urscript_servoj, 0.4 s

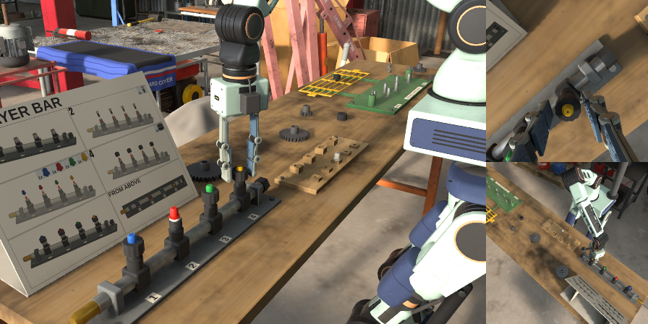R joints -5 48 50 109 -50 48 -71, 375 318 110, 0 0 -100, -46 -89 0, 43. Torso joints 380. Base. Camera -115 1066 528, 49 -77 -41, -84 -54 1
servoj([-0.0848, 0.8399, 0.8694, 1.8986, -0.8715, 0.8358, -1.2331])
rq_move(175)
set_torso([0.380])
set_base([0.000, 0.000, 0.0000])

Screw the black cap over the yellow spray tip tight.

servoj([0.0141, 0.9527, 1.0336, 1.8935, -1.0264, 0.9527, -2.0278])
set_base([0.000, 0.000, -0.0001])
